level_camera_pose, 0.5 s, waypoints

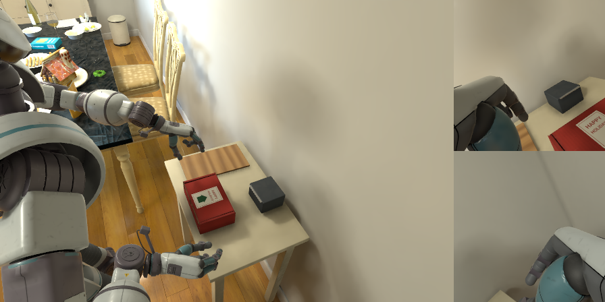R -24 842 429, 63 44 64, 76 -17 -63, 10, tips 22 36 153, 23 80 155, 9 54 93. L -132 826 858, 32 94 -15, -94 29 -18, 53, tips 21 -8 153, 21 -108 154, 9 -55 93. Camera 1015, 2 69 73, 100 -3 0
R494710357563544564576483437010t500500500i500500500m500500500 L467706464532594485406529482053t500500500i500500500m500500500

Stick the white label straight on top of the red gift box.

R494710357563544563575483437010 L464704470537592485408535486054m500501500
